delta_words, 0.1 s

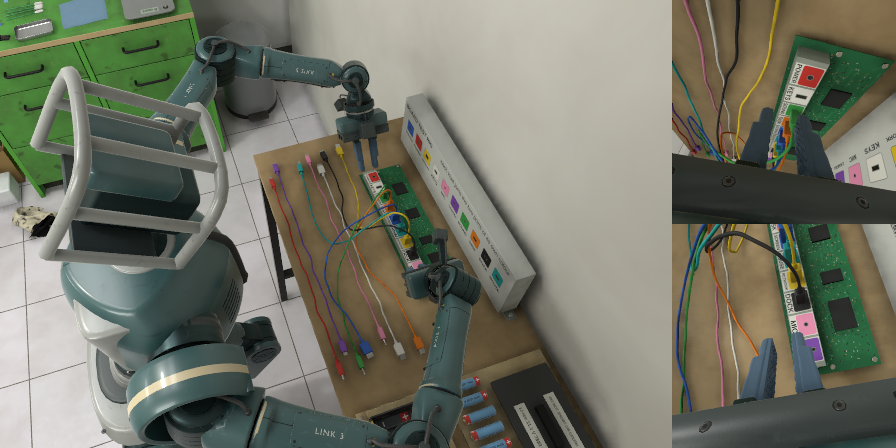R 170 1026 585, -20 77 60, 94 -1 33, 17. L 76 1021 874, 17 87 -46, 94 0 33, 23. Base. Camera 1112, 0 82 57, 100 0 0

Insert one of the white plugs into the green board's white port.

R left 9 up 4 near 14 tipnear 9 tipright 3 L left 14 up 5 away 8 tipaway 7 cw 1 tipleft 3 B500500500
